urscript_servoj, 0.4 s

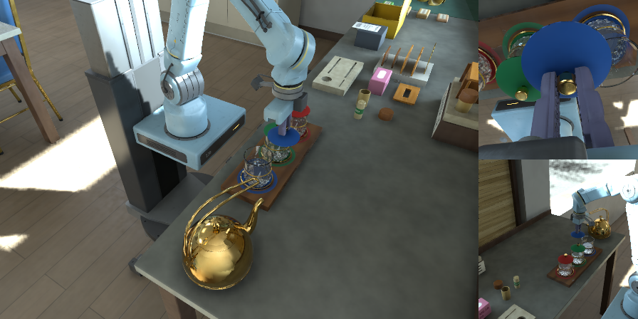R joints 13 12 -3 107 -17 67 -35, 481 -114 173, 6 0 -100, 1 -100 0, 14. Torso joints 393. Camera 721 -728 660, -38 63 -68, 85 52 1
servoj([0.2332, 0.2176, -0.0453, 1.8738, -0.2903, 1.1662, -0.6157])
rq_move(206)
set_torso([0.393])

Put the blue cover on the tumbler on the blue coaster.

servoj([0.3337, 0.1988, -0.0940, 1.9777, -0.2338, 1.0639, -0.7178])
rq_move(254)
